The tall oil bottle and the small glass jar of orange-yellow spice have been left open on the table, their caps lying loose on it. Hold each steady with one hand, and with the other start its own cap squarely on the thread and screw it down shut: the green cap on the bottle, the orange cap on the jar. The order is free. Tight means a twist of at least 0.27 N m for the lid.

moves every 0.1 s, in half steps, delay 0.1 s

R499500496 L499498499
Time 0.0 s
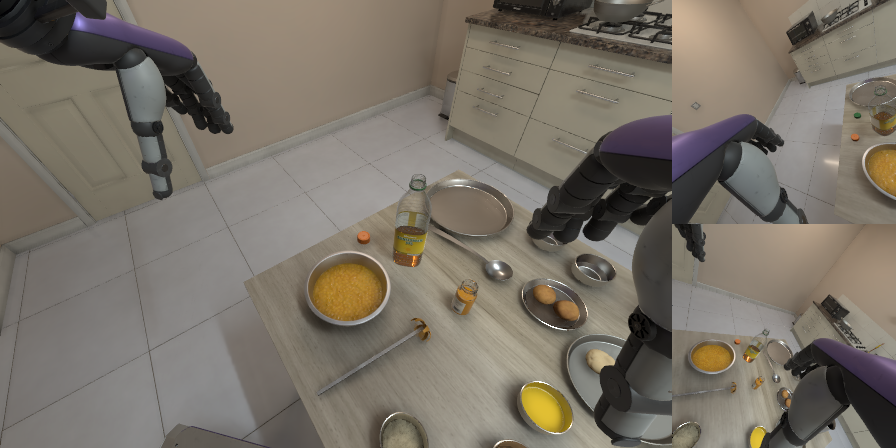C546 R549568290500600500522500597168t526481716i537682718m507683719r478684713l451681680e538482132 L427567370500600500478500402168t526519716i537318718m507317719r478316713l451319680e301506361

hold
Li502500500m501500500r500518502l500504502
Li503500500m502500500r501572489l503539511
Li504500500m503500500r503602448l510593492
Lm503500500r504583408l513603443
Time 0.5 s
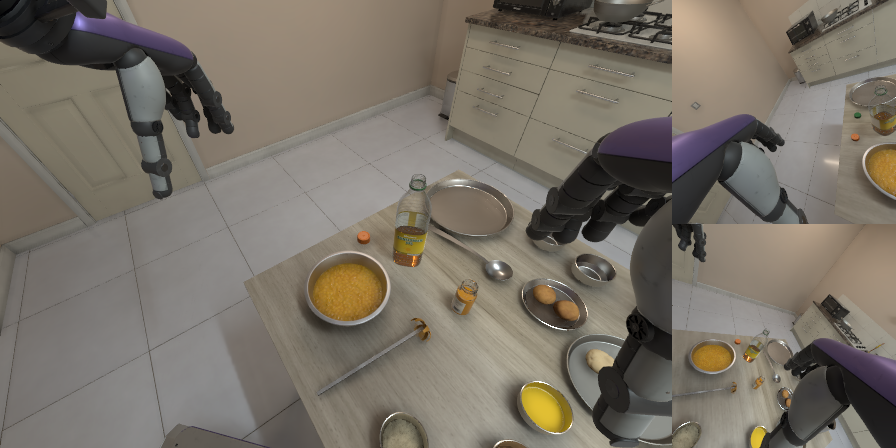C546 R549568290500600500522500597168t526481716i537682718m507683719r478684713l451681680e538482132 L427567370500600500478500402168t526518716i539318718m509317719r478371708l453348690e301506361

L499498496r504536427l508562421
Ll502515441
Ll500499479
Lr500500496l500498493
Lr500500496l501499495
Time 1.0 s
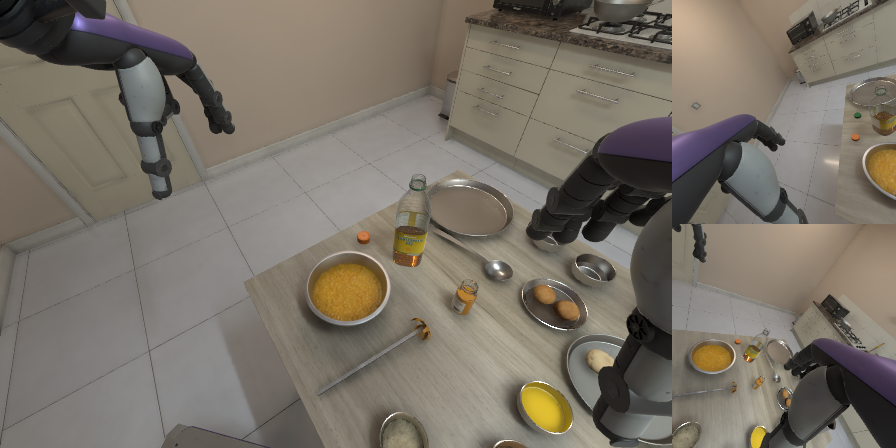C546 R549568290500600500522500597168t526481716i537682718m507683719r478684713l451681680e538482132 L427567370500600500478500402168t526519716i541318718m511317719r483431622l463433609e301506361

Ri501500500m501500500r500482502l500496502 Lr500500496l501500497
Ri503500500m502500500r501428488l503461511 Lr500500497l501500498
Ri504500500m503500500r503398448l510407492 Lr500499498
Rm503500500r504417408l513397443 Lr500499498
Rr503465423l508438421
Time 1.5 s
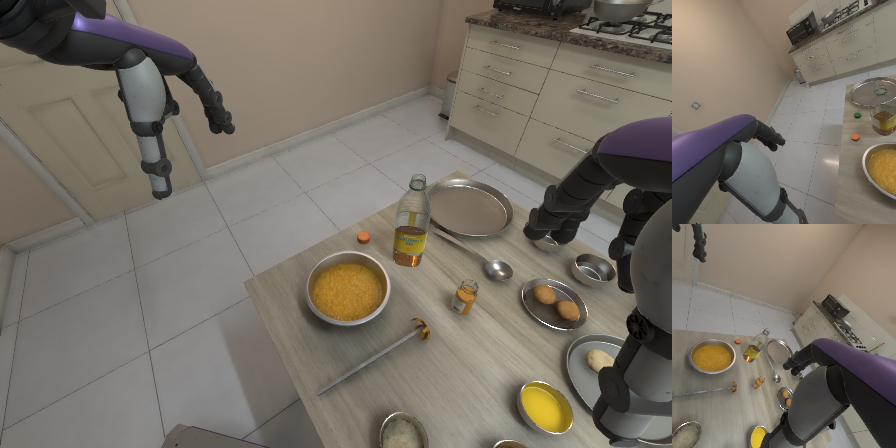C546 R549568290500600500522500597168t526481716i540682718m510683719r480587677l458603683e538482132 L427567370500600500478500402168t526519716i541318718m511317719r483431617l463432604e301506361

Rr501495461l502485441
Rl500501479
Rr501500497l500502493
R500502497l501502495e530504535 L500502497e503530508
R500512497r500500499l501500497e540530534 L500514497e510562516
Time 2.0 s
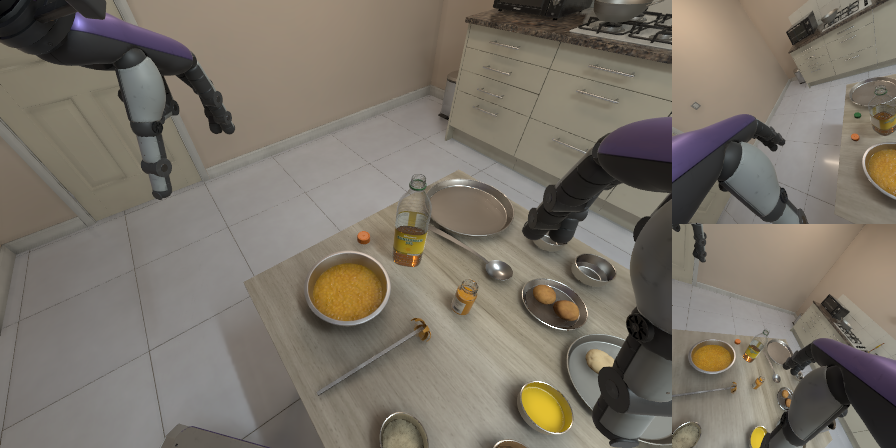C546 R549568290500600500522500597168t526481716i541682718m511683719r483570616l462568607e538482132 L427567370500600500478500402168t526519716i541318718m511317719r483430616l463432604e301506361

R500526497l501500498e545552534 L500530497e514592520
R501538499e545562537 L501544499e516608521
R501548499e544564538 L501552499e517614520
R500552497e540560539 L499554499e516610518
R500544497e534552539 L499548496e513596516
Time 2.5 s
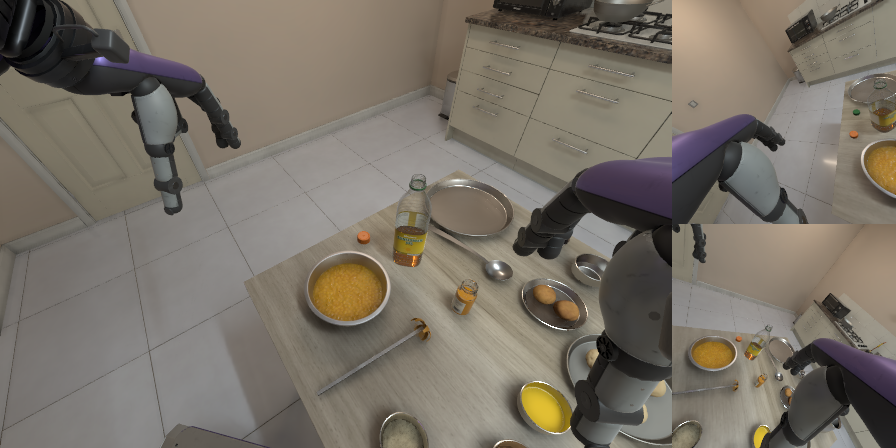C546 R549578290499600501522500597168t526481716i541682718m511683719r483570616l463568605e542497131 L427578370501600500478500402168t526519716i541318718m511317719r483430616l463432604e304526365

R501538496e530546538 L499540496e513586513
R500536494e530544538 L500538497e513582510
R499538496e530542538 L500538497499500501500e511576511
R500538497e530540538 L500540497e510576510
R500532497e528536540 L500534497e510570510
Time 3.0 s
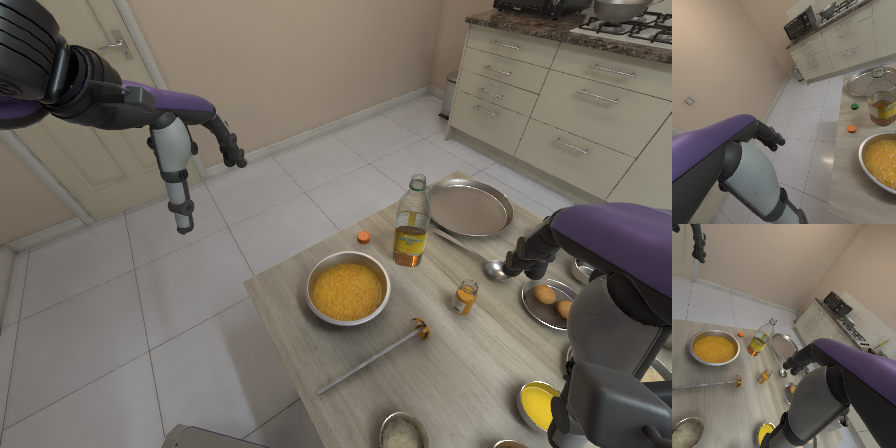C546 R549589290500600500522500597168t526481716i541682718m511683719r483570616l463568605e544511131 L427589370500600500478500402168t526519716i541318718m511317719r483430616l463432604e307546368

R499530496e527536538 L500532497e509570508
R499530496e527536538 L500530497e509568508
R500534497e526536537 L500532497e509570508
R500534497e526538537 L500534497e511574508
R499534496e526540537 L499536496e511572508
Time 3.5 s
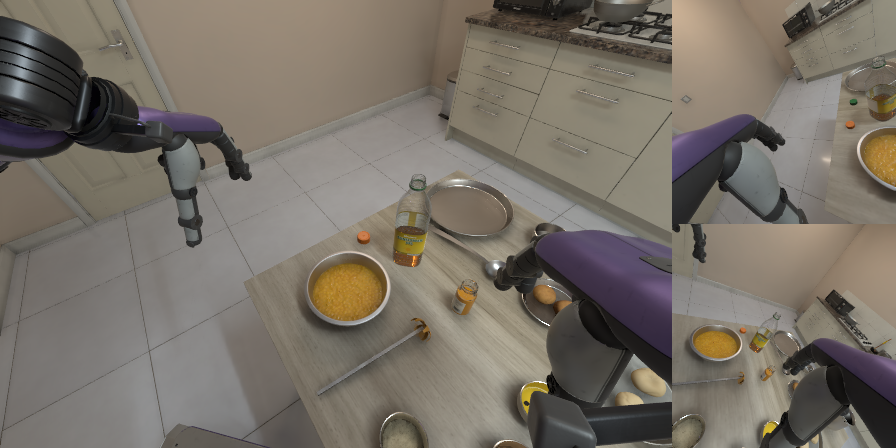C546 R549599290500600500522500597168t526481716i541682718m511683719r483570616l463568605e544523131 L427599371500600500478500402168t526519716i541318718m511317719r483430616l463432604e310562370

R500532494e526542534 L499532496e506560508
R500524494e526540534 L499524496e503542508
R501512496e526532534 L499510496e500526506
R501500496e528514534 L499500496501500501500e497512503
R500496497
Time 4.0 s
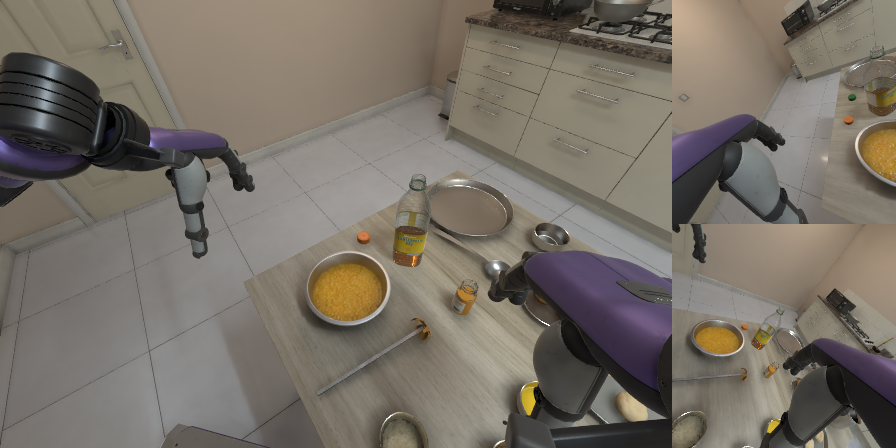C546 R549605290500600501522499597168t526481716i541682718m511683719r483570616l463568605e543535131 L427605370500600500478500402168t526519716i541318718m511317719r483430616l463432604e313574372

hold
hold
hold
R503500497501504504500t500507502i500489501m500492500 L514506503t500493502i500511501m500508500e493494501
R504502499504508510500t500512502i500485501m500488500 L527512507t500488502i500515501m500512500e492476500
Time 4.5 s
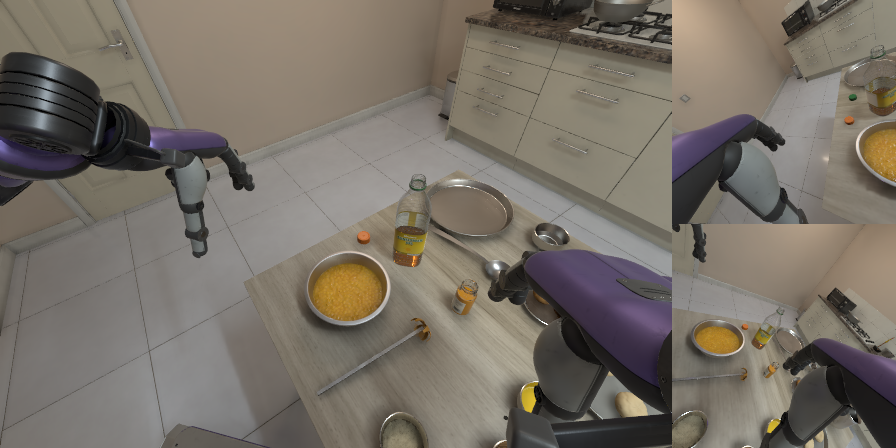C546 R549605290499600500523500597168t526481716i541681719m511683719r483570616l463568605e544535132 L427605370500600500478500402168t526519716i541319719m511317719r483430616l463432604e313574372

R508508503503510514500i501487500m500488500 L538520513i500513500m500512500e497468497
R511512506504510516500t500511500i501489500m500488500 L544524515500500497500t500489500i500511500m500512500e501470496
R514516511507512518500t500509499i500488500m500488500 L550528518t500491499i500512500m500512500e510466493
R517522514507516521500t500509499i500488500m500488500 L555532518t500491499i500512500m500512500e508462491
R521530521509518523500t500510500i500488500m500488500 L561534521501506496500t500490500i500511500m500512500e514474491
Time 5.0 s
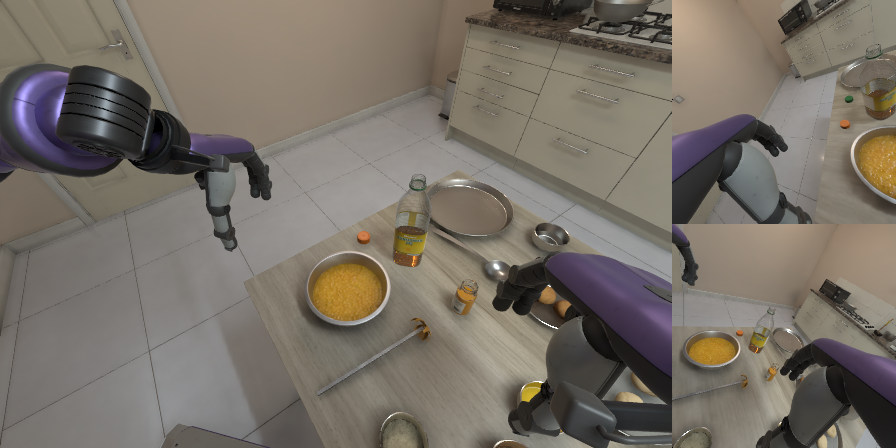C546 R551608293484599505532500595132t527501718i541657719m511662719r483570616l463568605e545538131 L438612375498600499478499403132t527499718i541343719m511339719r483430616l463432604e316562370

R524534527510518521500t500512500i500488500m500488500 L564534524503510494500t499488500i500512500m500512500e523502494
R520540528511518520500t500512500i500488500m500488500 L564540524503512494500t499488500i500512500m500512500e527530498
R524542530513520521500t500511500i500488500m500488500 L565540525503512494500t500489500i500512500m500512500e525540500
R526546531513522521500t500511500i500488500m500488500 L564540524503514494500t500489500i500512500m500512500e524532499
R526546534514520520500t500510500i500495500m500488500 L565538522504514493500t500490500i500512500m500512500e523510494
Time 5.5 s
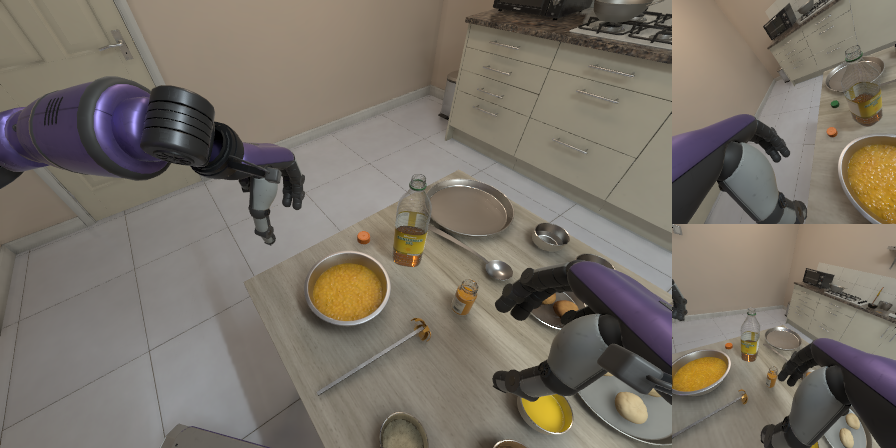C546 R556618302464592518547501588095t527518718i542637720m511642719r483570616l463568605e550542134 L456623381497600498468497405096t526482718i541362720m511358719r483430616l463432604e325559367

R523546534516520518500t500510500i500495500m500495500 L567536524504514493500t500490500i500512500m500512500e524512493
R524548532517520517500t500510500m500495500 L565536525504514493500t500490500i500505500m500512500e531530494
R524548532517522517500t500501500i500497500m500498500r500500499l500500499 L565536525504514493500t500490500i500505500m500510500e534544494
R524548532517522517500t500508499i499493499m500492499r500501496l500501496 L565538525504514493500t500490500i500504500m500505500e538548493
R526546531517520517500t499500500i500499500m501500500r500501500l501500500 L567536524503514492500t500501500i500501500m500501500e540550491
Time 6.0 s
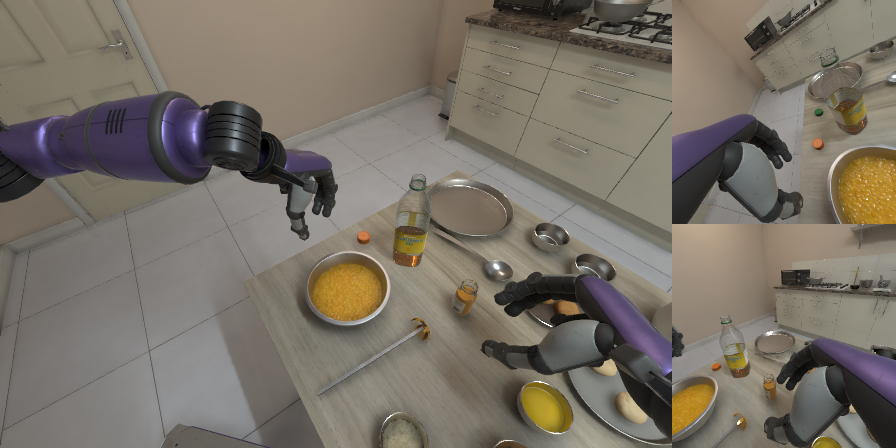C546 R561631314452579537562501579075t527530718i541630719m511631719r483570615l462568604e555548138 L474633389497600498455497411063t526466718i541376720m511377719r483430616l463432604e335562363

R523546528517520517500t500509499i500497499m500497499r500500499l501500499 L567536524504514493500t500495499i500504499m500504499r500499498l500500499e541548487
R524542527517520514500t500500501i501503500m500502500r500500502l501500502 L565536525506514491500t500497500i500501500m500501500r500499499l500499500
R521540521517520514500l500500501 L565534525506514491500t500495500l500500501
R521534515516520513500i500503501 L562534522506514491500t500496500l500500501
R517530511516518513500t500499500r500500501 L559534522504514493500t500493499i500504499m500503499r500500498l501500498
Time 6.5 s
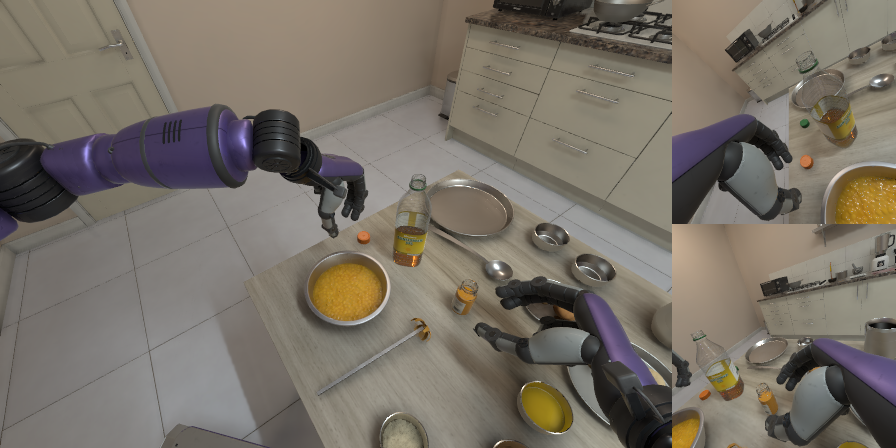C546 R566642324447563557574501568069t526534718i542629719m511630719r483571615l463569604e561555143 L491643396497600497442496418055t526460718i541378719m511379719r483429615l463432604e349570358

R513522507513514510500 L550530518507514493500t500498500i501500500m500499500r500501500l501500500
R510514504511512508500 L541526515507514493500i500499500m500499500r500500501
R506514500509510506500 L531522511506514491500l500500501
R501508499509508506500 L521522510504514493500
R504506496 L513514504
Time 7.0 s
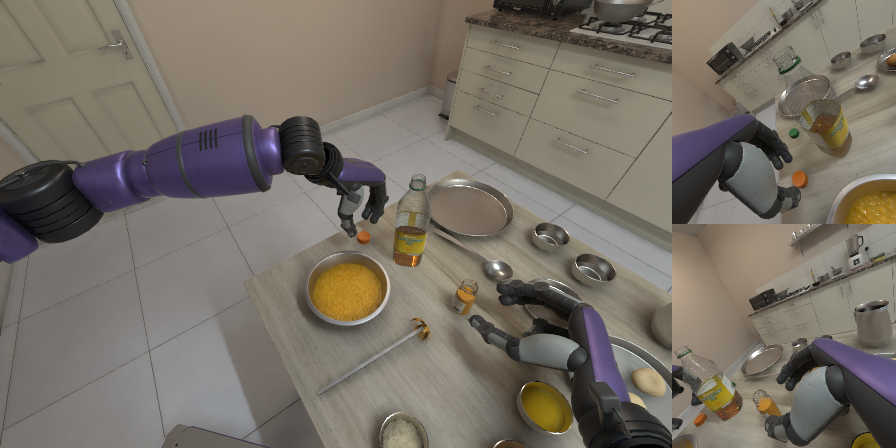C546 R568646328450551570581499559070t526533718i541630720m511630719r483570616l463568604e565551151 L503651400498600498431497428052t526457717i541378719m511378719r483430616l463432604e360578351

hold
L499496496
hold
hold
hold
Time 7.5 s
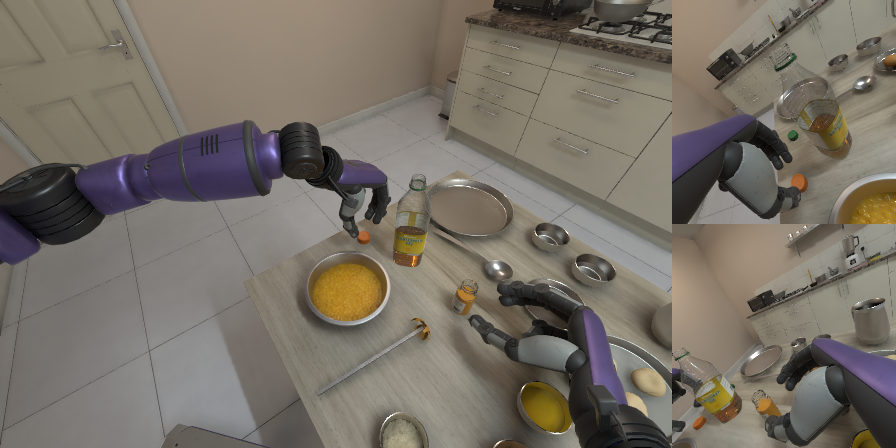C546 R568647328450550571581500558070t526533718i541630720m511630719r483570616l463568604e565550152 L504652401500600500429500429053t526457717i541378719m511378719r483429616l463432604e359580352

R501498493
R503498492 L499496493
hold
hold
hold
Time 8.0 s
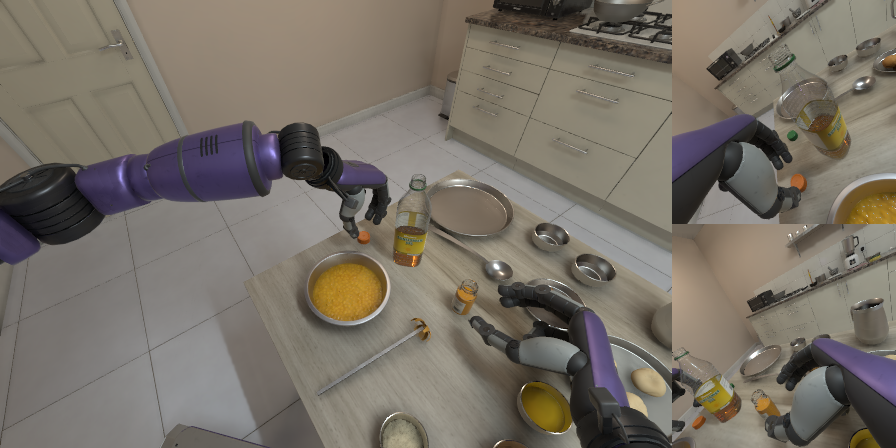C546 R568647328450550571581500558070t526533718i541630720m511630719r483570616l463568604e565550152 L505652400500600500429500429053t526457717i541378719m511378719r483429616l463432604e359580352

R494504506 L497508497e514512491
R486512517500502500500 L496518496
R477520528 L496526499500502500500
R475524531 L496530499
R475524531 L499528496
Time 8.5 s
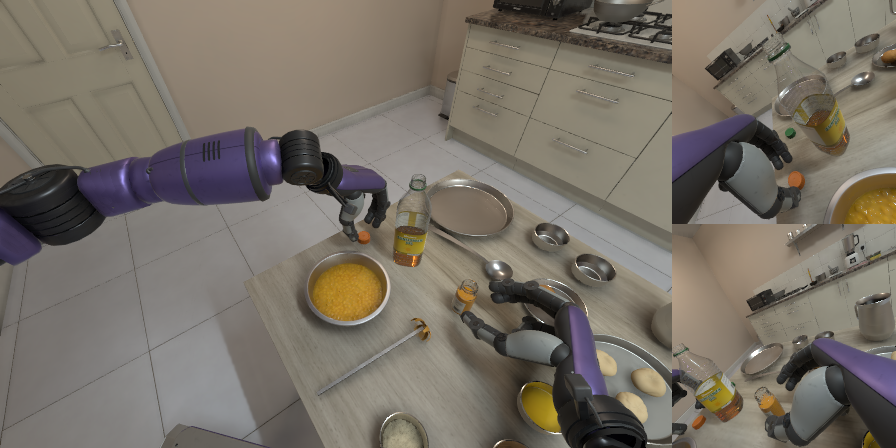C546 R564650333450550571582500557070t526533718i541630720m511630719r483570616l463568604e568548158 L504656401500600500429500430053t526457717i541378719m511378719r483429616l463432604e358581352

R477522528 L500526494
R480516523 L497520497
R487512516 L497516497
R494504506
L499504496
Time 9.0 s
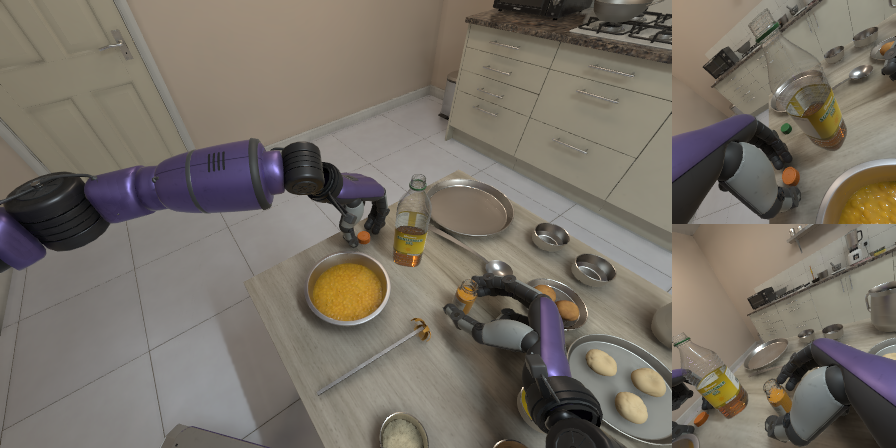C546 R559655340450550571582500557070t526533718i541630720m511630719r483570616l463568604e573550169 L504662400500600500429500430052t526457717i541378719m511378719r483429616l463432604e358585353

hold
Rt500505500i500495500m500497501 Lt500497500i500503500m500503500
R501500496t500513500i500487500m500489501 Lt500489500i500511500m500511500
Rt500513500i500487500m500488500 Li500511500m500511500
Rt500512500i500487500m500487500 Lt500488500i500512500m500512500
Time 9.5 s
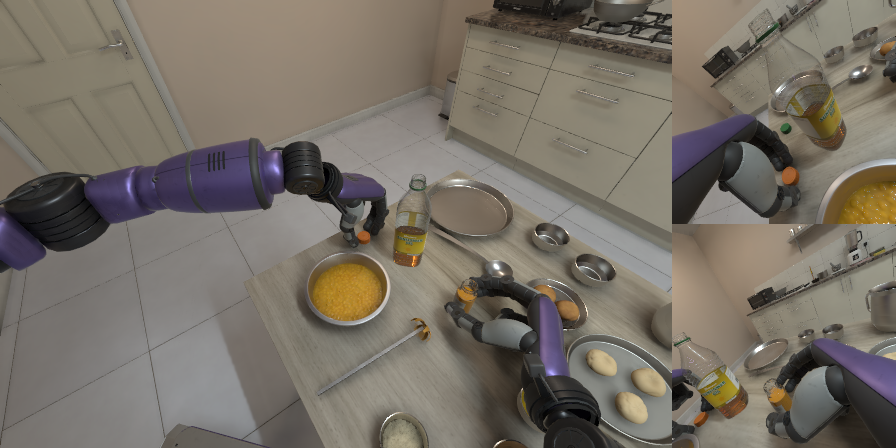C546 R559655340450550571582500557053t526542718i541621720m511623720r483570616l463568604e573550170 L504662400500600499429499430041t526453718i541385719m511386719r483429616l463432604e358585352

Rt500511500i500487500m500487500 Lt500488500i500512500m500512500
Rt500511500i500487500m500488500 Lt501499499i501500500m500501500
Rt500504499i499498499m500498499 Lt502490496i499502498m500500498r500500497l501500498
Rt501515495i498495497m500496496r500500496l501501497 L499506499503500500500t502480494i498506497m500504496r500500495l501499495
Rt502524492i498491496m499492495r500500495l501501495 Lt503474493i498510497m500509496r500500495
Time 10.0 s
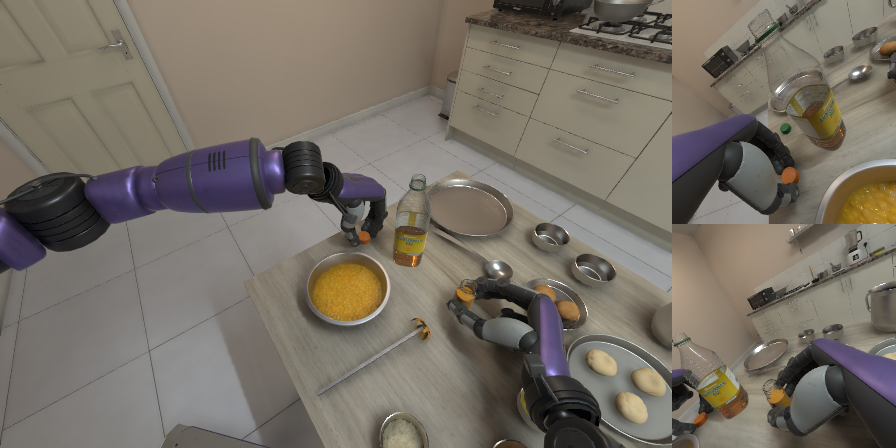C546 R559655340450550571582500557037t526548719i542611720m511613720r483570616l463568604e573550169 L504662400500600499429499430030t526448717i542391719m511392719r483429614l463431603e358585352

Rt502525492i498488496m499489495r500500495 Lt502476494r500500495l501499496
Rt502525493i498486496m499487495r500500495l501501496 L497504500i498512497m499510497r500500495l501499496
Rr500501495l501501496 Lr500499495l501499496
Rr500501495l501501496 Lr499499495l500499496
Rr499501495l500501496 Li498512496m500509496r499499495l500499496
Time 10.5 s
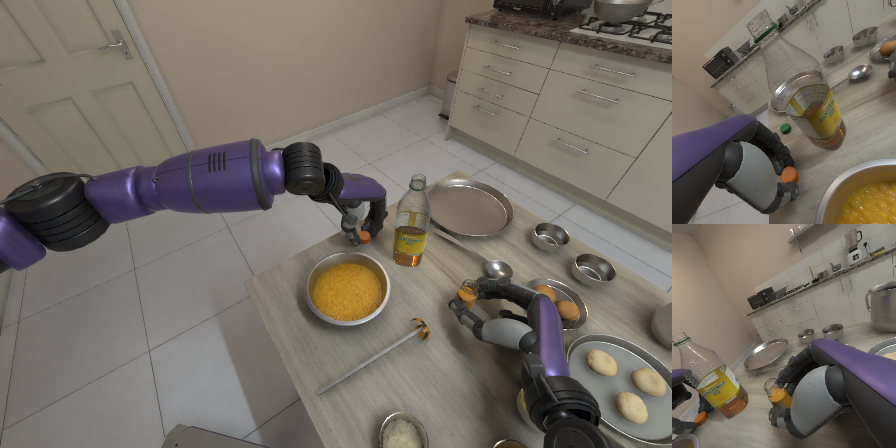C546 R559655340450550571582500557035t526551717i541611720m511613719r483571607l463570596e573550170 L504662400500600500429500430028t526447717i542391719m510394719r483429606l463429596e358585352

Rr499501495l500501496
Lr500499496l500499496
Rr500501496l500501496
R501498499 Lt502476493r500498497l500499497
Rr500502498l500501498
